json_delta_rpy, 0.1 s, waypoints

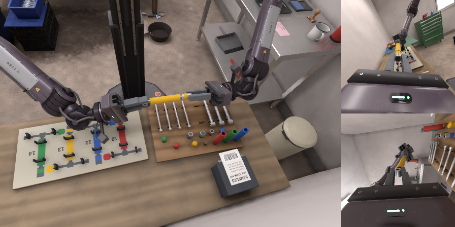R 440 1 1010, 1 98 20, 0 20 -98, 17. L 440 154 1008, -2 -100 3, -87 0 -50, 18. Base. Camera 754 -50 1522, -44 21 -87, 23 97 11

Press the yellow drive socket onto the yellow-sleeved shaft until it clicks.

{"right": {"position": {"x": -2.9, "y": 13.1, "z": 3.7}, "rotation": {"roll": 0.1, "pitch": 0.6, "yaw": 0.3}, "grip": 0.00}, "left": {"position": {"x": -1.7, "y": -5.4, "z": 2.1}, "rotation": {"roll": -0.6, "pitch": 0.0, "yaw": -0.6}, "grip": 0.00}, "base": {"forward": -0.4, "left": 0.2, "turn_left": 0.0}}
